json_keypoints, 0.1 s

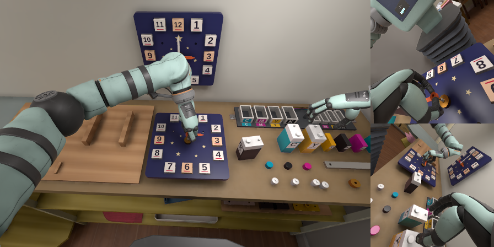R 470 -367 153, 0 0 -100, 40 92 0, 50, tips 12 8 104, 18 71 105, 3 71 105. L 456 10 83, -2 -3 -100, 87 49 -3, 4, tips 15 -27 90, 16 -49 92, 5 -37 54. Base. Head 3 44. Camera 150 2 542, 61 4 -79, 5 -100 -1
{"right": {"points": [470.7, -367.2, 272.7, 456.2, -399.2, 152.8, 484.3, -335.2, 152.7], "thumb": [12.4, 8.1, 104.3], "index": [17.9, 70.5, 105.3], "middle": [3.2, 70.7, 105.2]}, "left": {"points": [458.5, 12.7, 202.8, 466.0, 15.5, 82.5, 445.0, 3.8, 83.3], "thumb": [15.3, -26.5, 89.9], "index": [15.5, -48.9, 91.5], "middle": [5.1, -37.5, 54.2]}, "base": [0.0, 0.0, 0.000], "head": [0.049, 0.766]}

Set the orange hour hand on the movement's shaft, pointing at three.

{"right": {"points": [470.9, -367.2, 272.7, 456.4, -399.2, 152.8, 484.4, -335.4, 152.6], "thumb": [12.2, 7.9, 104.2], "index": [17.8, 70.0, 105.2], "middle": [3.2, 70.9, 105.3]}, "left": {"points": [459.2, 13.2, 200.5, 464.3, 14.4, 80.2, 446.8, 4.8, 81.0], "thumb": [14.7, -29.9, 88.5], "index": [16.2, -45.0, 89.6], "middle": [5.1, -37.5, 54.1]}, "base": [0.0, 0.2, 0.000], "head": [0.050, 0.765]}
